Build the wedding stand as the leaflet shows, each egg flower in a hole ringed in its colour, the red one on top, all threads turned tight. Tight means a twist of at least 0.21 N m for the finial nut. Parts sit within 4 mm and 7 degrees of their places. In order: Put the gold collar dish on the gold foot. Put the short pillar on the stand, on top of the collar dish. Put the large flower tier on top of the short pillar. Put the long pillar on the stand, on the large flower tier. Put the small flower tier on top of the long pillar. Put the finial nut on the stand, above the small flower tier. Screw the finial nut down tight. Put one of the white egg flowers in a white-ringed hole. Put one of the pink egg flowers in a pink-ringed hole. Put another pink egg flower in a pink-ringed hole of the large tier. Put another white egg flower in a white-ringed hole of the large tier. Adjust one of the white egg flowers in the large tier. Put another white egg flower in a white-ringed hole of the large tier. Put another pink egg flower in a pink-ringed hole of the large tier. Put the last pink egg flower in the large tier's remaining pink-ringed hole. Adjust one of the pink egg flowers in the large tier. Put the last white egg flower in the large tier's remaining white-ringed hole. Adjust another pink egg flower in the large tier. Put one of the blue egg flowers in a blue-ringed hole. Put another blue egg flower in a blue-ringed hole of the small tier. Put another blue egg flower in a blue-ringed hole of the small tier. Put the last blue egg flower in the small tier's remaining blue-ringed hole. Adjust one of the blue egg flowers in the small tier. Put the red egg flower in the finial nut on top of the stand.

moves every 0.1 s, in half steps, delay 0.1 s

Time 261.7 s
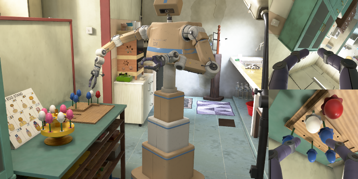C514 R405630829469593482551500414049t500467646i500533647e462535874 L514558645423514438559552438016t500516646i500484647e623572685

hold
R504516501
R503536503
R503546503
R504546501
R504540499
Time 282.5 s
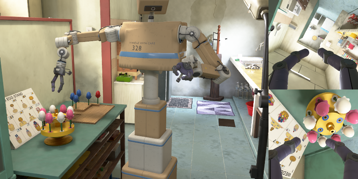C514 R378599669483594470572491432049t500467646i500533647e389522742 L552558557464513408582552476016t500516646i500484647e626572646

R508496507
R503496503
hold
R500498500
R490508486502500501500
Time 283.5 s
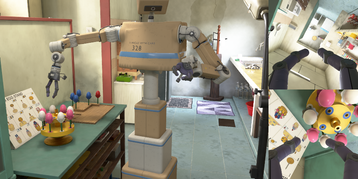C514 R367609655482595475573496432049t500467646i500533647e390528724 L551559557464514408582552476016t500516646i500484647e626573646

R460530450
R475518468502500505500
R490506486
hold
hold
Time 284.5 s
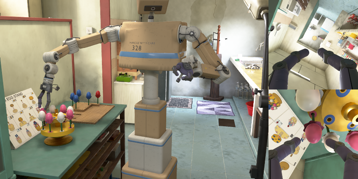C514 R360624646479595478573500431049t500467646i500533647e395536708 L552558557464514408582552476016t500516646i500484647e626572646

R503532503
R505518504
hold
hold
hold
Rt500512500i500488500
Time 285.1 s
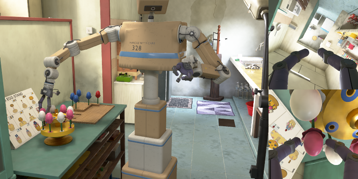C514 R360629647479595477573500431049t500467646i500533647e396538708 L552558557464514408582552476016t500516646i500484647e626572646

hold
Rt500512500i500487500
Rt500501499i500496498
Rt500504498i500491497
hold
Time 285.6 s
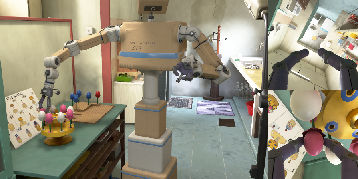C514 R360629647479595477573500431034t500474646i500525647e396538708 L552558557464514408582552476016t500516646i500484647e626572646

R503496503497500501500t500508498i500490497
R504496506495500502500i500491498
R505496510492500504500
R507494511492500504500
R506494506493500502500
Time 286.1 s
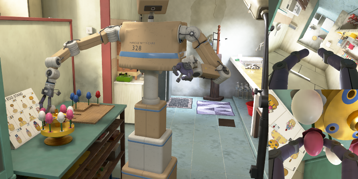C514 R361628648476593473573499431033t500475646i500525647e394538713 L552558557464514408582552476016t500516646i500484647e626572646

hold
hold
R501496503
hold
Rt500503499i500495499
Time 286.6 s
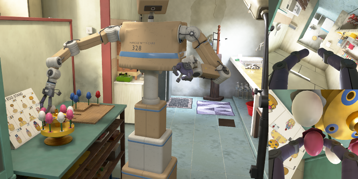C514 R361628648476593472573498431033t500475646i500525647e394538715 L552558557464514408582552476016t500516646i500484647e626572646

Rt500499500i500499500
Rt500498500i500502500
Rt500497500i500504500
hold
Rt500498500
hold
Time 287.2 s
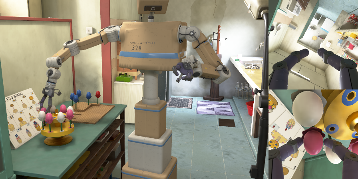C514 R361628648476593472573498431041t500471646i500529647e394538715 L552558557464514408582552476016t500516646i500484647e626572646

Ri500500499
hold
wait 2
Rt500495500i500504500
R504494501
hold
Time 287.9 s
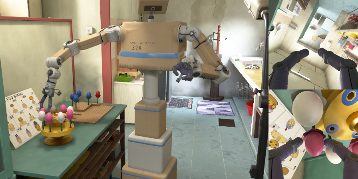C514 R361628648476593472573498431045t500469646i500531646e394538715 L552558557464514408582552476016t500516646i500484647e626572646

R501490503t500499500
R501470503
R504446501
R506418502
R509396510
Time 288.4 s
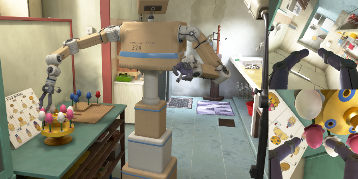C514 R361620648476593472573498431049t500466646i500533646e392533718 L552558557464514408582552476016t500516646i500484647e626572646

R532406536
R557430564
R568454580
R568470580
R555480563
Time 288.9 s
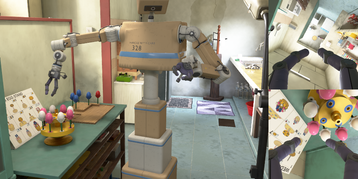C514 R372601662475593471573498431049t500466646i500533646e389524736 L552558557464513408582552476016t500516646i500484647e626572646

R537486540
R521494520
hold
hold
hold
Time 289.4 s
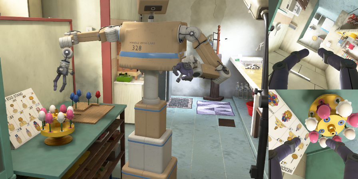C514 R379599669476593472573498431049t500466646i500533646e389523740 L552558557464514408582552476016t500516646i500484647e626572646

R479508512500508500500
R454520524501518503500
R426534536501526503500
R407544542499534502500
R397550547499538504500
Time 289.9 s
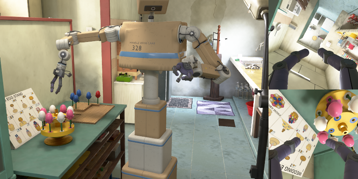C514 R367605674472593476562499421049t500466646i500533646e390524742 L552558557464514408582552476016t500516646i500484647e626572646

R394552551501538504500
R397548547501536504500e500518477
R405544544501534504500e500520468
R427532534501528504500
R454520522499518504500
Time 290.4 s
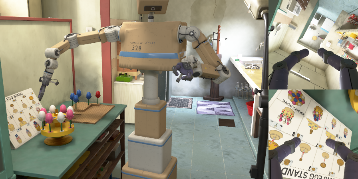C514 R339619687464592488533500405049t500466646i500533646e390529736 L552558557464514408582552476016t500516646i500484647e626573646

R479508512499508504500
hold
hold
R502496501
hold
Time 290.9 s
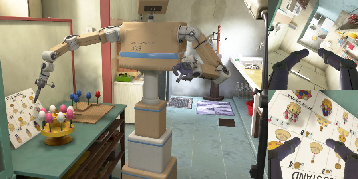C514 R334621689462592489527500404049t500466646i500533646e390530735 L552558557464514408582552476016t500516646i500484647e626572646

hold
R504496501
hold
B498499497
B490498487
B480497473
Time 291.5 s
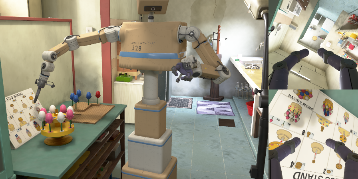C514 R334622693462592490526501403049t500466646i500533646e391530739 L549559557463514408582552475016t500516646i500484647e625573646

B470496459
B461495447
B455495437
B450494430
B447494427
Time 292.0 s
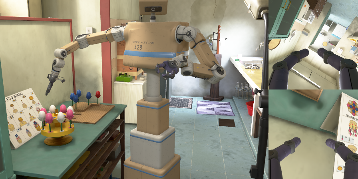C514 R342621754460592498505500400049t500466646i500533646e407530787 L525558578445514418575552458016t500516646i500484647e618573648

B446494426
B448494429
B452494435
B459495444
B467495455
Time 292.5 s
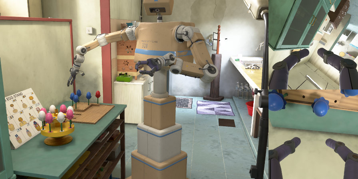C514 R369621823461592508481500402049t500466646i500533646e439530839 L503558607426513434562552441016t500516646i500484647e609572652

B477496469
B488498484
hold
hold
hold
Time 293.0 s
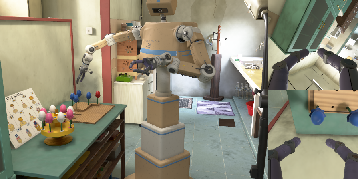C514 R377621838462592510475500403049t500466646i500533646e449531850 L498559614422514438558552438016t500516646i500484647e607572653

hold
hold
hold
hold
hold
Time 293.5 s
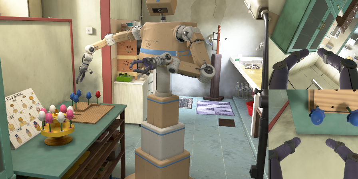C514 R377621838462592510475500403049t500466646i500533646e449530850 L498558615422514438558552438016t500516646i500484647e607573654

R501518496
R502540494
R501556490
R499564489
R501562492
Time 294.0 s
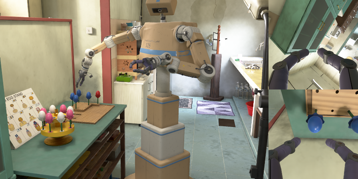C514 R377634837462592510475500403049t500466646i500533646e447538843 L498558614422514438559552438016t500516646i500484647e607573653

R503550497
R503540499
R504532499
R503516499
hold
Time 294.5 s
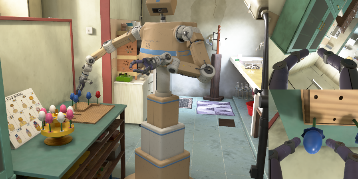C514 R376645836462592510475500403049t500466646i500533646e447546836 L498558614422514438559552438016t500516646i500484647e607573654

R504496499
R504496499
Rt500506500i500495500
Rt500512500i500488500
Rt500512500
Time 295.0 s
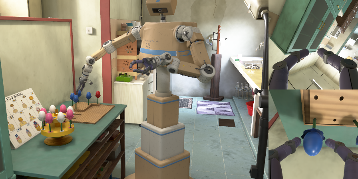C514 R377645836462592510475500403040t500472646i500529646e447546836 L498558614422514438558552438016t500516646i500484647e607573654

Rt500504500
Rt500502499i500496499
Rt500504498i500492497
R504492501i500493498
R502468501t500508498i500491498
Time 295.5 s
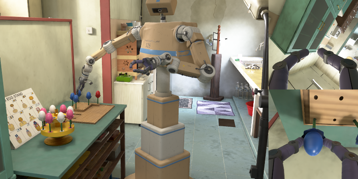C514 R377644836462592510475500403034t500474646i500525646e447545837 L498558614422514438559552438016t500516646i500484647e607573654

R503438499500498500500
R507404498500490500500
R511380493501480498500
R525372477501474498500
R540378457501472498500
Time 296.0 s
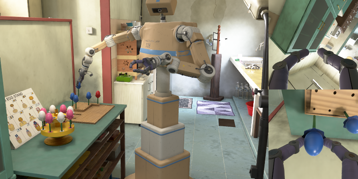C514 R379620834461592506487501401033t500476646i500526647e450530852 L498558615422513438558552438016t500516646i500484647e607573654

R550388447501474496500
R550400447501478496500
R540424457501482498500
R527450469501488498500
R516474484501494498500
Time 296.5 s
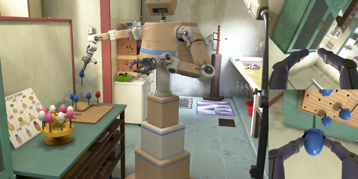C514 R389597822461592500505502400033t500476646i500526647e454521858 L498558614422514438559552438016t500516646i500484647e607573654

hold
hold
hold
B504504507
B511510520
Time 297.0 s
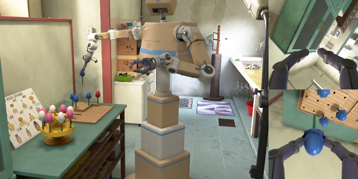C514 R389597820461592499507502400033t500476646i500526647e453521857 L499558614423513438559552438016t500516646i500484647e608573653

B518517535
R501494490 B525524547
B530529557
B534534566
B537537572
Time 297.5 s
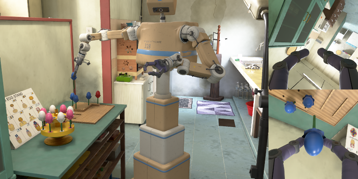C514 R378596767462592492526502403033t500476646i500526647e433521816 L524559586436514424570552450016t500516646i500484647e624572645

B537538572
R504496506 B537538573
B536536569
B532531560
B527526551
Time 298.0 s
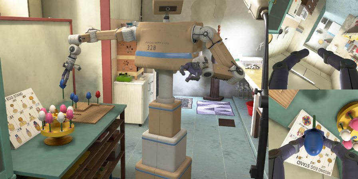C514 R379596694466592483549502413033t500476646i500526647e420521756 L568559556457514411580552470016t500516646i500484647e648572640

B521520540
B513513525
B506506511
hold
hold
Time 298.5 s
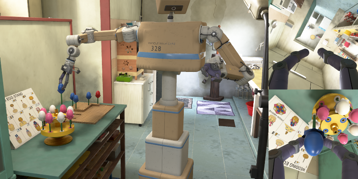C514 R384596671467592480556502418033t500476646i500526647e419520736 L583558550465513407582552477016t500516646i500484647e656572640

hold
hold
hold
hold
hold
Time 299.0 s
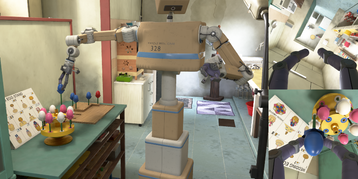C514 R383596671467592480557502418033t500476646i500526647e419521736 L583558550465514407582552477016t500516646i500484647e656573639

hold
Rt500505499i500490497
R502494501
R504478501500494500500
R503460499500486500500
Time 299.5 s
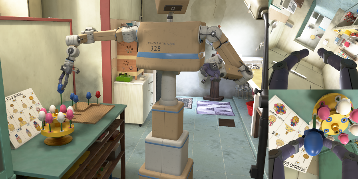C514 R383595671468592479558502418033t500475646i500525646e419520737 L582558550465514407582552477016t500516646i500484647e656573639

R494456485502478501500
R483466464502470501500
R471498442504466499500
R463528422504466499500
R461540421502470501500
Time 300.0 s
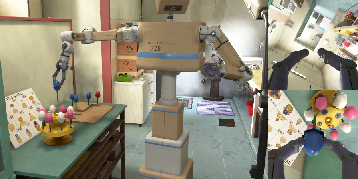C514 R377592659475593474578503437033t500475646i500525646e418522725 L583558550465514407582552477016t500516646i500484647e656573639

R464538431501472503500
R475528449501478503500
R484516465499486502500
R493506483499494504500
hold
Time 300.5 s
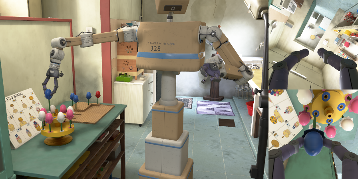C514 R371599646480593470588503452034t500475646i500525646e420525706 L583558550465514407582552477016t500516646i500484647e656573640

R501498503
hold
hold
hold
hold
R506494502
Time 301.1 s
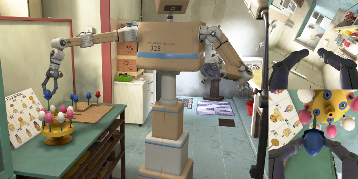C514 R370600646479593470587504452034t500475646i500525646e420525706 L583558550465514407582552477016t500516646i500484647e656573639

hold
hold
hold
R506508500501500498500
R508518501499500497500
R508522501
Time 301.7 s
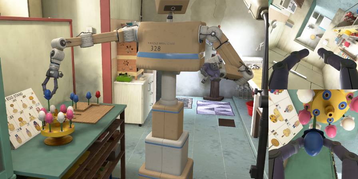C514 R371601646480593470587503452034t500475646i500525646e421526706 L583558550465514407582552477016t500516646i500484647e656573639

R506520502
R504520501
R504522501
R504524501
R503520503
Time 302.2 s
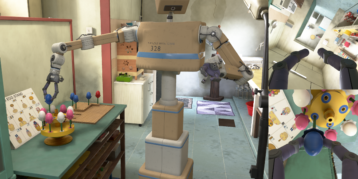C514 R371608646480593470587503452034t500475646i500525646e422530704 L583558550465514407582552477016t500516646i500484647e656573639

R503510503
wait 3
Rt500503499i500495499
Rt500501500i500499500
R504494501t500498500i500502500
Rt500496500i500504500
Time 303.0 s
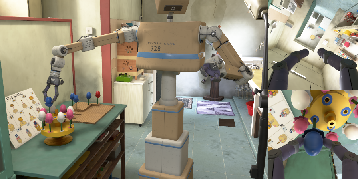C514 R371611646480593470587503452035t500474647i500526647e422530704 L583558550465514407582552477016t500516646i500484647e656573639

Rt500491500i500508500
R506496502t500493500i500506500
hold
hold
hold
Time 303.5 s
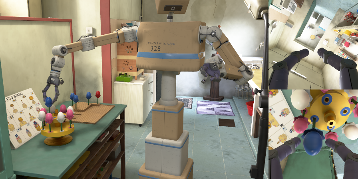C514 R371611646480593470587503452050t500466647i500533647e422530704 L583558550465514407582552477016t500516646i500484647e656573639

hold
R504484501
R504464501
R506450508500504500500
R510442520500510500500
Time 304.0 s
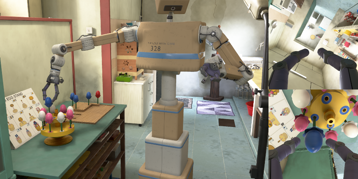C514 R371606646480593470587503451050t500466647i500533647e421528706 L583558550465514407582552477016t500516646i500484647e656573639

R513452530499514497500
R516476533499512497500t500501500
R512492525501508498500
R506496513
hold
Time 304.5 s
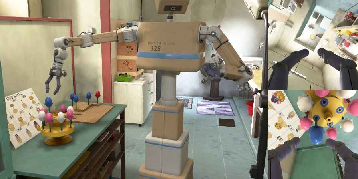C514 R373599652478593472582502443050t500467647i500533647e419526715 L583558550465513407582552477016t500516646i500484647e656573639

R504496501
hold
B499498497
B495493487
B489486473
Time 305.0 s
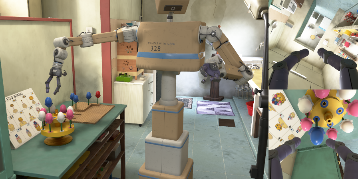C514 R373599654478593472582502442050t500467647i500533647e418526719 L581559550464514408582552476016t500516646i500484647e654572639

B483479459
B478474447
B473469438
B470465431
B469463427
